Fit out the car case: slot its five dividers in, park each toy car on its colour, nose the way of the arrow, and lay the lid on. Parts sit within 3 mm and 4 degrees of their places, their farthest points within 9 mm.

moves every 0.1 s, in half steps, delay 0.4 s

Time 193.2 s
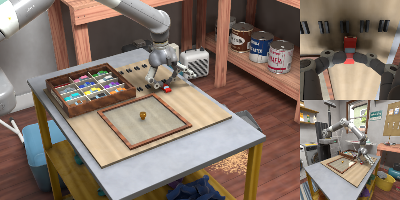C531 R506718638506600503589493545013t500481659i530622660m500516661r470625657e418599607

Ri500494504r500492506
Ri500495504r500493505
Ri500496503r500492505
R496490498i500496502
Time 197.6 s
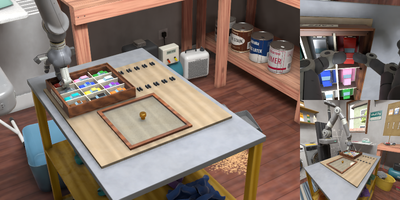C531 R399714643492599514451484586012t500480658i530606670m500516661r470606670e383556593

hold
Rt500496501
Rm500502500
Rt500497501
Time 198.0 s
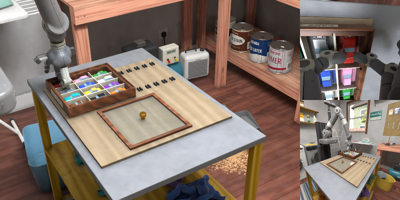C531 R399714643492599514451484586014t500480657i530606670m500517661r470606670e383556593

Rt500497501
Rt500496502
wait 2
R498484498494500496500
R498462500488500494500
R494450502486500492500t500501500i500506496r500506496
R496452502486500492500t500503499i500512492r500512492
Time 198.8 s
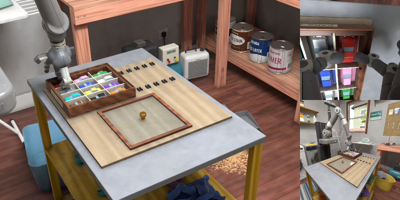C531 R399713643492599514451484586021t500476657i530606670m500520661r470606670e383556593

R498462502488500492500i500513491m500500499r500513491
R498474500490500494500i500511492r500511492
R498488500i500508494r500508494
Rt500501500i500506496r500506495
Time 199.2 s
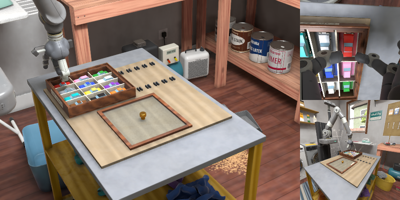C531 R398705643497600506451494587023t500474659i530608669m500521661r470608669e374553592

hold
Ri500501499
hold
Ri500502498
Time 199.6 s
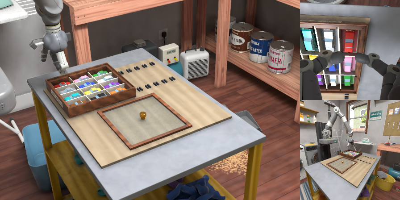C531 R399700643500600500451500587021t500477658i530623659m500520660r470623659e368551591

hold
R498504500
hold
R498502498
hold
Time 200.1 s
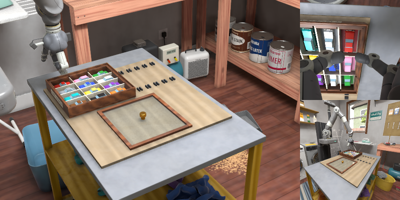C531 R399701643500600500451500587020t500477658i530623659m500520660r470624657e367551591

hold
Rt500498503m500503503
Rt500483514m500517513
Rt500460521m500543521
Rt500443517m500557516
Rt500445505m500551505
